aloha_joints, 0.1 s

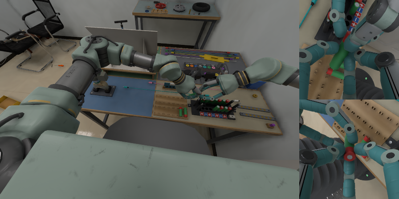R joints 94 66 -108 109 -67 61 -84, 429 -214 184, -4 70 -71, -1 -71 -70, 18, tips 0 -15 147, 15 9 147, -15 9 146. L joints 85 11 -100 104 -113 42 -34, 418 -188 168, 0 -70 -71, -50 -62 61, 10, tips 0 7 146, 21 -13 147, -6 -2 145. Torso joints 395. Base. Camera 93 7 614, 51 8 -86, 14 -99 0
[1.491, 0.188, -1.739, 1.814, -1.972, 0.735, -0.590, 0.07, 0.000, 0.007, 0.146, 0.021, -0.013, 0.147, -0.006, -0.002, 0.145, 1.639, 1.154, -1.879, 1.898, -1.167, 1.070, -1.464, 0.12, 0.000, -0.015, 0.147, 0.015, 0.009, 0.147, -0.015, 0.009, 0.146, 0.395, 0.000, 0.000, 0.000]

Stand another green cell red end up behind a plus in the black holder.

[1.491, 0.189, -1.738, 1.814, -1.972, 0.735, -0.591, 0.00, 0.000, -0.003, 0.140, 0.006, -0.002, 0.139, 0.005, 0.003, 0.138, 1.639, 1.154, -1.879, 1.898, -1.167, 1.071, -1.464, 0.09, 0.000, -0.016, 0.147, 0.013, 0.007, 0.147, -0.012, 0.007, 0.146, 0.395, 0.000, 0.000, 0.000]
